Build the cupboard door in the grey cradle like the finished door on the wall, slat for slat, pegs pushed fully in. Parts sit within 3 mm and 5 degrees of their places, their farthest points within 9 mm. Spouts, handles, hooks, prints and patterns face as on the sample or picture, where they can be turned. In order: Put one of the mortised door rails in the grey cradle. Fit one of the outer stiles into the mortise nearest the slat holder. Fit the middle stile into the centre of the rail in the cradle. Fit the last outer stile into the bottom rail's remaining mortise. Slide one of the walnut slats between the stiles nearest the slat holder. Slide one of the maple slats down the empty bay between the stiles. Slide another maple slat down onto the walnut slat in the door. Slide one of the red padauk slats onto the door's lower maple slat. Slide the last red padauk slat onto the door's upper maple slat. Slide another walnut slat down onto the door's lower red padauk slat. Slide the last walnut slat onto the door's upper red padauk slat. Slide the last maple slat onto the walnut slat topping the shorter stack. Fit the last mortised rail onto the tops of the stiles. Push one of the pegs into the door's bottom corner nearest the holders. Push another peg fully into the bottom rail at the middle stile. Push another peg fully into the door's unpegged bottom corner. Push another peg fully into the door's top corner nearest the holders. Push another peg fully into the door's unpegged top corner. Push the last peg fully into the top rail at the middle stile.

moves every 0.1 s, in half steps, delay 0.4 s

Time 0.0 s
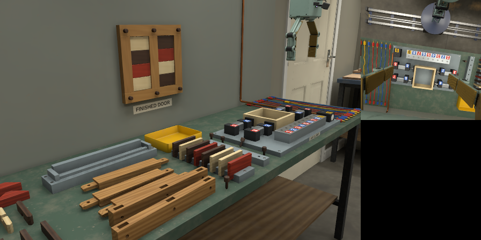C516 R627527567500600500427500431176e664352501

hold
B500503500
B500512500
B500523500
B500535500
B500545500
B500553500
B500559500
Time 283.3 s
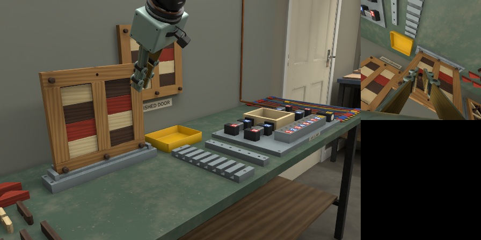C516 R466529469462576553437521425014e577380402

R456492500493506518500
R470498506
R482500509500500506500
R492502508
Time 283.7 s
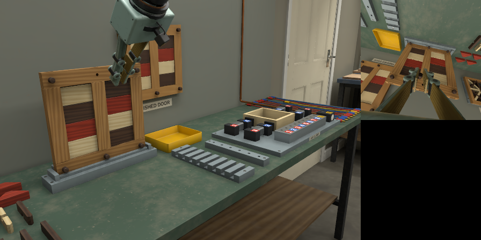C516 R454525465455573552428505431014e574382400

R498502504
R500500502
hold
hold
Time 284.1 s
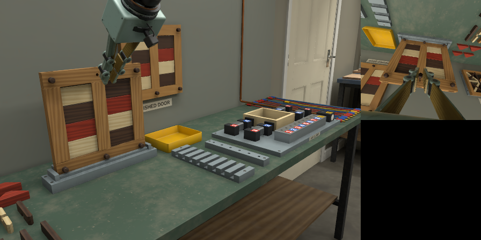C516 R450525466452571551427500432014e572383401

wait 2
R494500506
R488498509
R483500513
R485498515
R485498515
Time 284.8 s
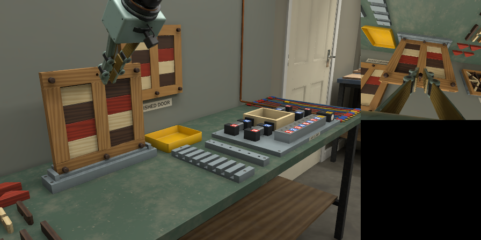C516 R450525466452571552427500432014e572383401

R487500511
R490498509
R491496512
R493498512
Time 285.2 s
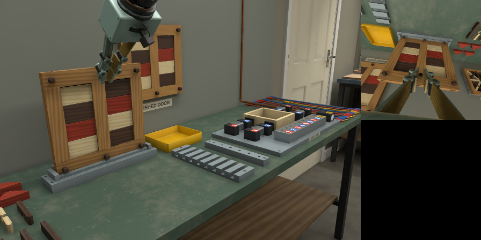C516 R446525469452571551427500432014e570385403

R493500514
R491502512
R487504511
R485502511
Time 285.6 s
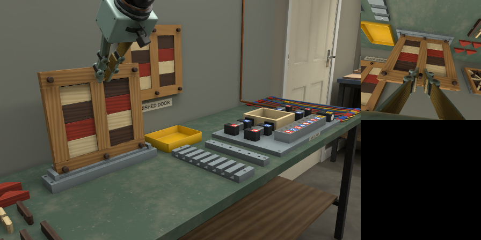C516 R444524472452571551427500432014e569386404

R487498511
R489496511
hold
R498502502
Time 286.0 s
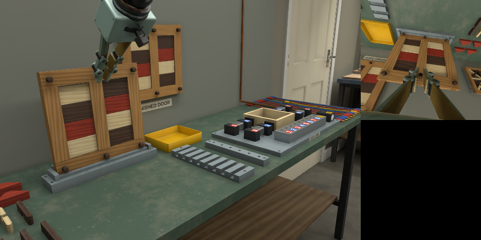C516 R443525473452571551427500432014e568387405

R506502494
R513502487
R517502483
R515502485
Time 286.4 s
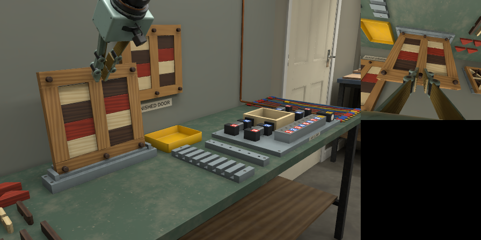C516 R442524474452571551427500432014e568387405

R511502489
R506502494
hold
hold
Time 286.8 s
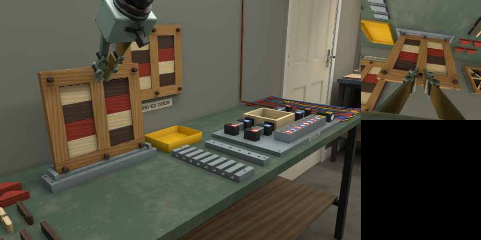C516 R445524471452571552427500432014e570385403

hold
hold
hold
hold
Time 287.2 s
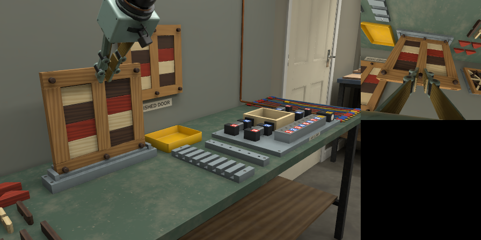C516 R446525470452571552427500432014e570385403

hold
R500502500500500498511
hold
hold
hold
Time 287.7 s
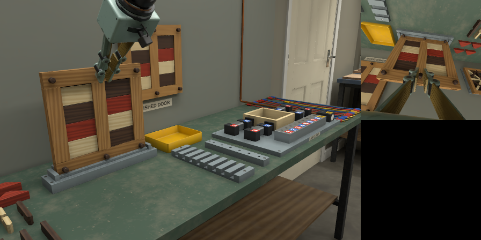C516 R446525470452571552427500432014e570385403

hold
hold
R504502496
R513502489
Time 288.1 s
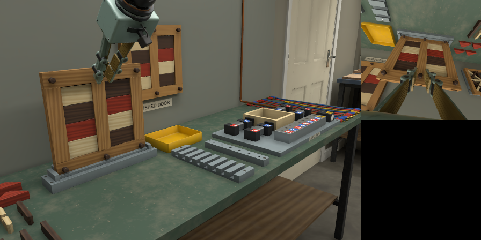C516 R446525470452571552427501432025e570385403

R517502483
R515502483
R509504488
hold
R502500498
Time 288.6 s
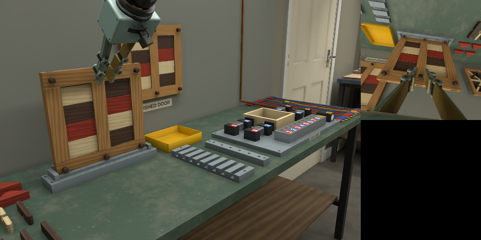C516 R447525468452571552427500432025e571384402

hold
hold
hold
R500502500500500500483
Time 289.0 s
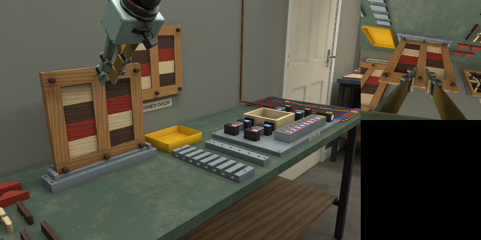C516 R449526466452571552427501432025e571384401

hold
R500500500
hold
R498500502
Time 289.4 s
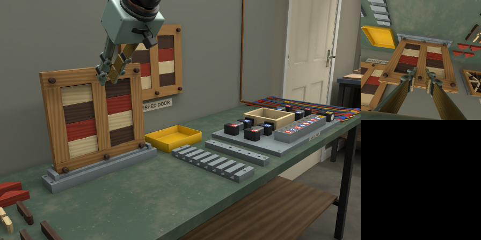C516 R449526466452571552427500432025e571384401

R487500513
R479500525
R472500531
R470500533
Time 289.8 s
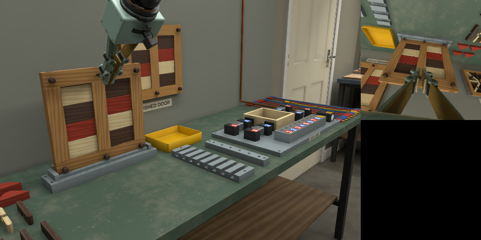C516 R449526467452571552427501432007e571384401

R470500531
R468498532
R466498536
R466498536
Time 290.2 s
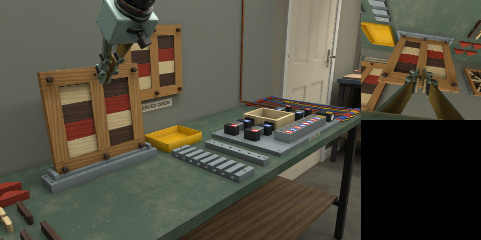C516 R444526472453572551427501432007e568386404

R470498533
R470498533
R473498529502500504497
hold
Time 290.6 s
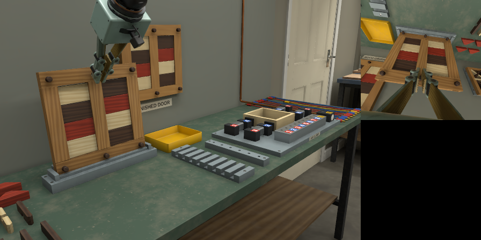C516 R440526476453572551427501432007e565389407

R483498517
R494500506
R506502496
R515500489
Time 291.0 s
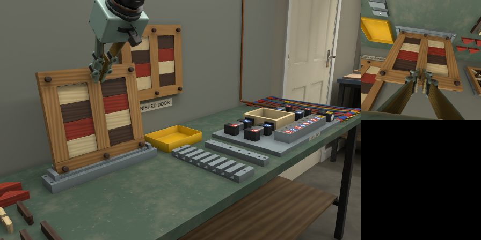C516 R439525477453573550427500432001e565389407

R521500483
R523502479
R519502479502500500508
R515500485
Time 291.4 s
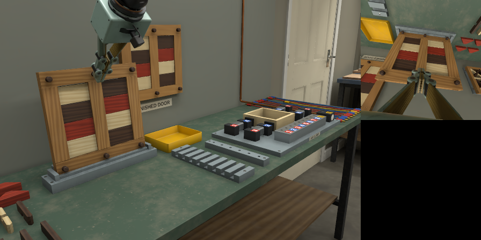C516 R442525475452571551427500432000e567387406

R506500492
hold
hold
R506484494500500500524
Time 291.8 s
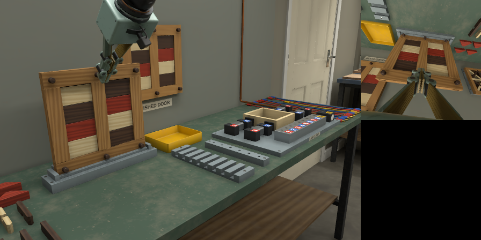C516 R445525471452570552427500432003e569385403

R508464492
R494442504
R473438525
R462446536
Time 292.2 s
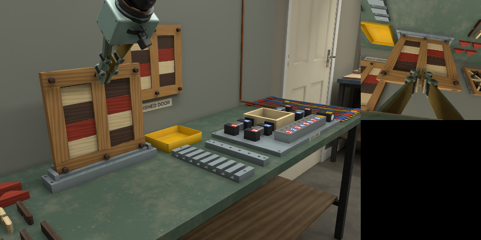C516 R446525470452571552427500432015e570385403

R464460536
R471480529
R479494523
R487498513
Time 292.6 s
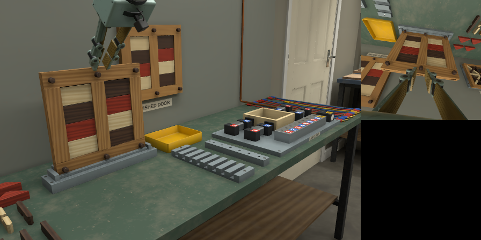C516 R442512474452571552427500432030e573383403

R492502510
hold
hold
hold
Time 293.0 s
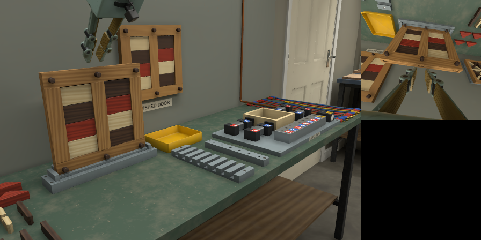C516 R437510479452571552427500432030e571385405

hold
hold
R498512504
R498524508
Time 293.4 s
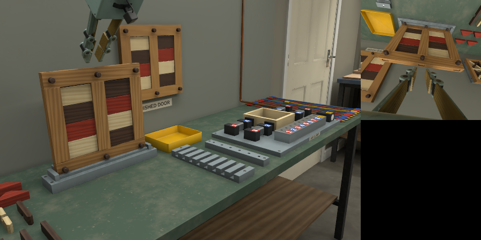C516 R437510479452571552427500432030e571385406

R498532506
R498528502
R500528498
R498534500
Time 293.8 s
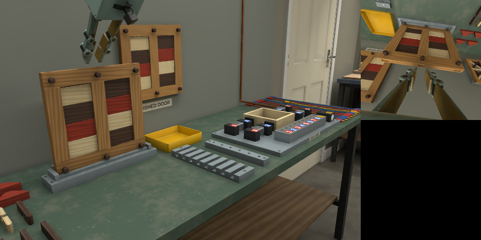C516 R436513480452571552427500432030e569386406

R500536500
hold
hold
R496536498
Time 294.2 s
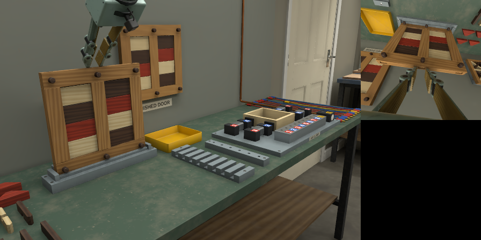C516 R436514480451569553427500432030e569386407

R496536496
R496536494
R494536494
hold
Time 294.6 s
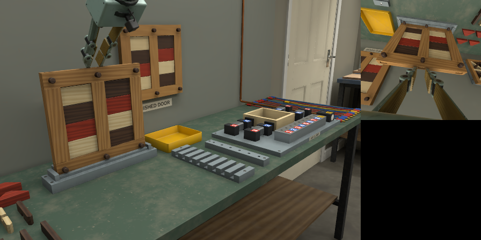C516 R436514480451569553427500432030e569386406

R494532498
R498522500
R500510502
R500496504
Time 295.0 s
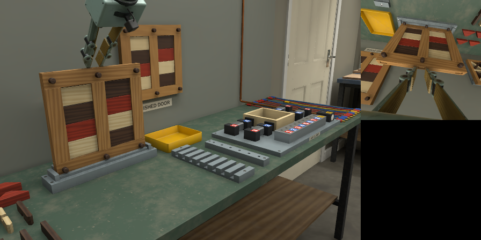C516 R437514479451569554427501432030e568386406

R500484504
R500476502
R500478500
hold
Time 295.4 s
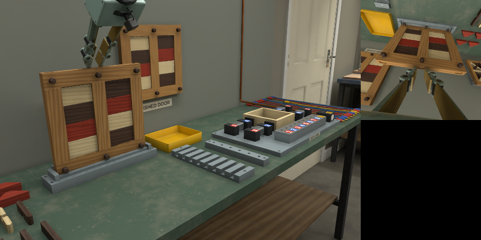C516 R436513479452570552427501432030e569386406

hold
R500500500
hold
hold
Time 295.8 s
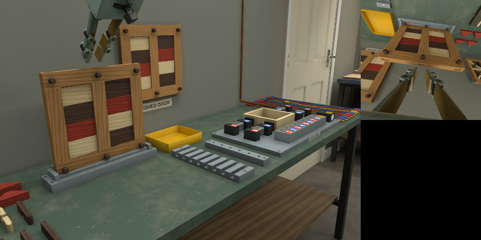C516 R436510479452571552427500432030e571385406

hold
R511492489500500500540
R523480477500500500540
R538464462500500500540
R546456452500500500540
R553454445500500498540
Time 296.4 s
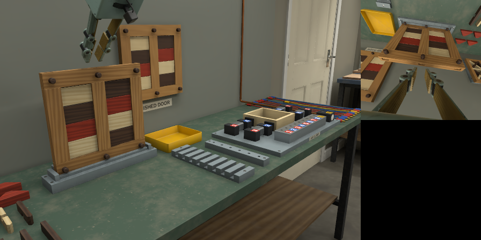C516 R437510479452571552427500432030e572384405

R553452443500500498540
R544460454498500498527
R536468464
R523480475
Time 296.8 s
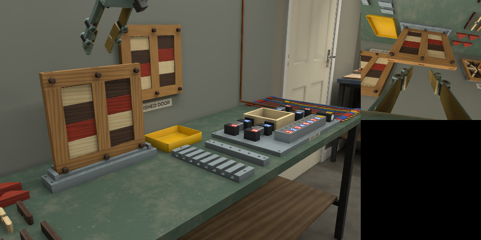C516 R446501469451570552427500431073e583377399

R513488483
R508494490
R506496494
hold
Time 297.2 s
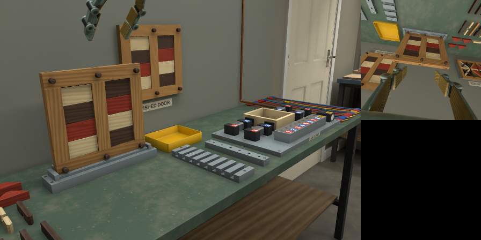C516 R454493460451570552427500431100e593371394

hold
hold
hold
hold
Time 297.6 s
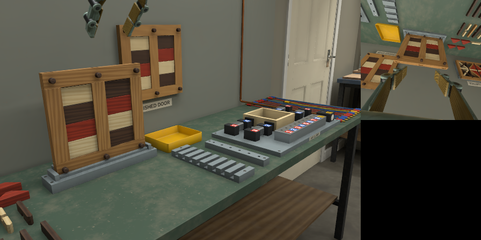C516 R456492459451570552427500431100e594371393

hold
hold
hold
hold
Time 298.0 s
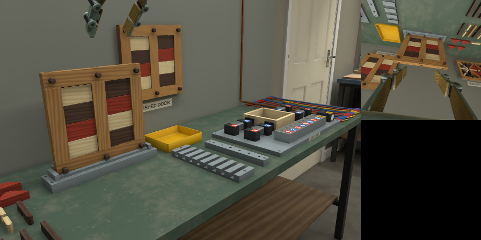C516 R456493459451570552427500431100e594371393

hold
hold
hold
hold
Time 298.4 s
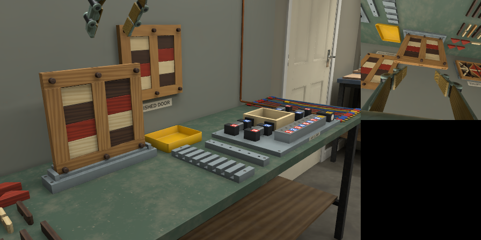C516 R456493459452571552427500431100e594371393

done
